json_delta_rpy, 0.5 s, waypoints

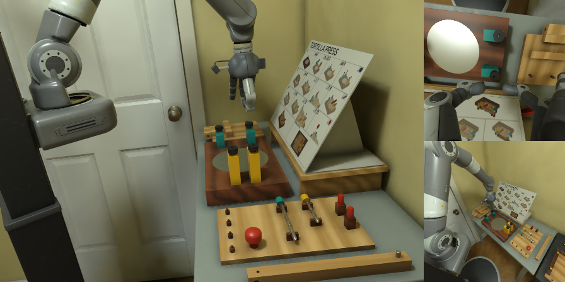R 562 -139 162, 0 0 -100, 51 86 0, 32, tips 0 -29 158, 30 125 157, 0 26 160, -30 125 157. Base. Camera -100 -926 461, 51 78 -36, 81 -58 -11

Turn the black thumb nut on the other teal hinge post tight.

{"arm": {"position": {"x": 0.1, "y": 0.1, "z": -14.8}, "rotation": {"roll": 0.0, "pitch": 0.1, "yaw": 42.5}, "grip": 0.22, "thumb": {"thumb_x": 0.0, "thumb_y": 0.0, "thumb_z": -0.2}, "index": {"index_x": 0.0, "index_y": -0.1, "index_z": 0.1}, "middle": {"middle_x": 0.0, "middle_y": -0.1, "middle_z": -0.2}, "ring": {"ring_x": 0.0, "ring_y": 0.3, "ring_z": 0.2}}}
